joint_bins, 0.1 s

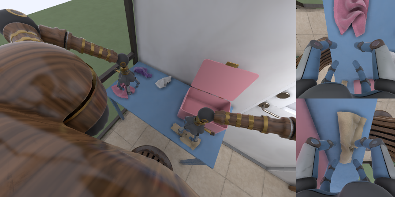R joints 32 84 -127 123 64 -63 -36, 442 -81 876, -3 0 -100, -71 71 3, 84, tips 0 -52 179, 52 0 179, 0 52 179, -52 0 179. L joints 84 100 -124 124 79 -56 -94, 450 489 969, 0 0 -100, 70 71 0, 80, tips 0 50 179, 49 0 179, 0 -50 178, -50 0 179. Torso joints 459. Base. Head 35 58. Camera 92 42 1685, 43 30 -85, 57 -82 0

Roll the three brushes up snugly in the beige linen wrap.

128 130 130 131 127 125 131 110 128 128 128 128 128 128 128 128 128 128 128 128 128 128 128 128 128 128 128 104 128 128 128 128 128 128 128 128 128 128 128 128 128 128 128 128 128 128
